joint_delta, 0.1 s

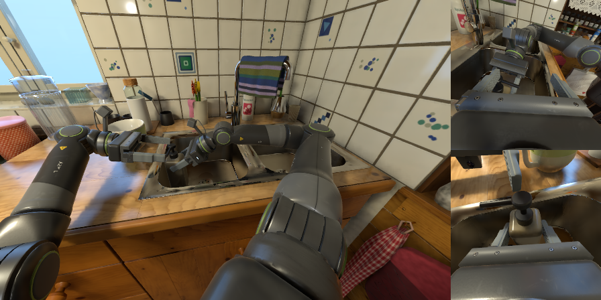R joints 3 90 123 -86 36 -3, 503 -343 -18, 68 48 -56, 58 -82 0, 62. L joints 88 -20 28 -90 99 -67, 470 -288 81, -68 -70 -22, -73 67 12, 110. Torso joints 628. Camera 105 -78 317, 48 -70 -54, -83 -56 0

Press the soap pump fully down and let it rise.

R500497499502501498490 L482496510489501495500
